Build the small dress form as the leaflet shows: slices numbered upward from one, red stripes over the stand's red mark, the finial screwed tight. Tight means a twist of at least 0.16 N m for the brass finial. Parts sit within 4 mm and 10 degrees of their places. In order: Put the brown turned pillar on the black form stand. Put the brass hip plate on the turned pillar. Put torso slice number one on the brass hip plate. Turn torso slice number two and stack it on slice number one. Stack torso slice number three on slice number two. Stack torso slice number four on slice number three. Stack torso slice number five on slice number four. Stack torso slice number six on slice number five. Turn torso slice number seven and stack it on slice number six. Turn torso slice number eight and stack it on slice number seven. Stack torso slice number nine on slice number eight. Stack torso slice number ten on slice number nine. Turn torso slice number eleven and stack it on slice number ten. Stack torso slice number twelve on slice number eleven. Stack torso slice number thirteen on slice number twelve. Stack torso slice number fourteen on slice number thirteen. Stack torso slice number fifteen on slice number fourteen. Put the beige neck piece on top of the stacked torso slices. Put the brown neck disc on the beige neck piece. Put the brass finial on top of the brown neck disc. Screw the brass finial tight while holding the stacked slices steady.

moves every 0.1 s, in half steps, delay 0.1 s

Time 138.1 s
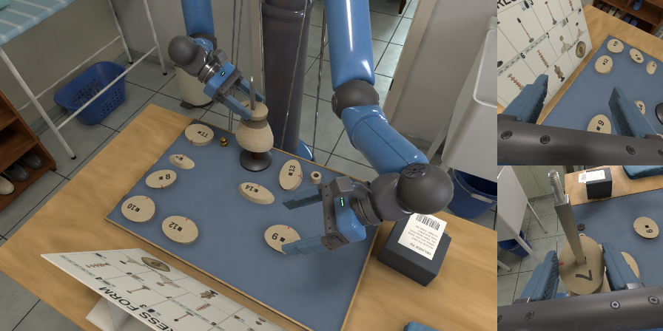C551 R498655418576550459452500412058e454663513 L511641325417555506507500600082e554633398

R500532500501500502514
R498514501
hold
hold
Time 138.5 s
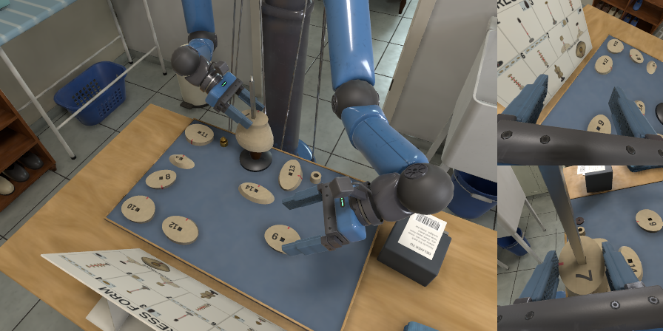C551 R498661418576550458452500412058e454663516 L511641325417555506507500600082e554633398

hold
hold
hold
hold
R486486508
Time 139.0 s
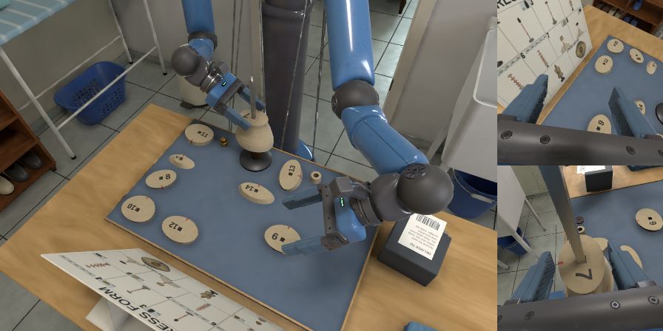C551 R498662418576551459452500412072e454663516 L511641325417555506507500600082e554633398

R469472518498500501503
R456466524492494506500
R451470523484486513500
R451484517471472528500
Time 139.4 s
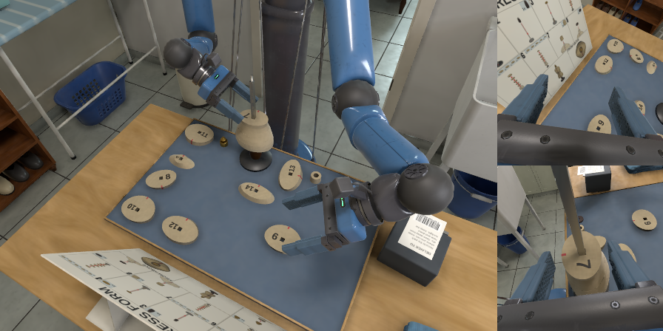C551 R492657422575551458453497412072e454663517 L511641325417555506507500600082e554633398

R451502508457458542500
R454518498452450549500
R454526494452448549500
R454530489455446548500
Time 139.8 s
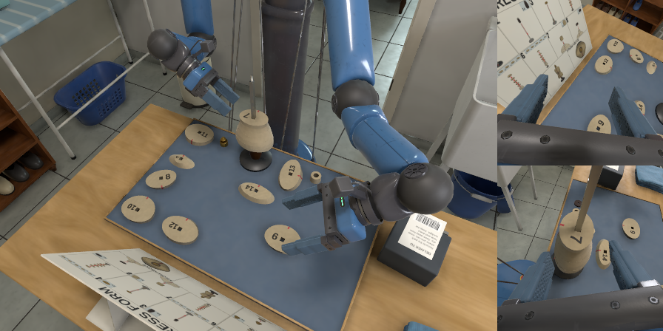C551 R482656424571560463485461409075e453663513 L511641325417555506507500600082e554633398

R453534488457444547500
R454538485459444546500
R455540482462442543500
R454540480465440541500
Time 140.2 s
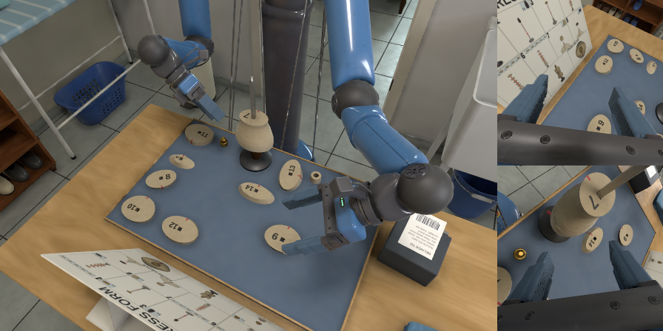C551 R471664421562572469538438432075e452662506 L511641325417555506507500600082e554633398

R454540480467440540500
R456540480471438539500
R456540480473436538500
R454540480475434537500
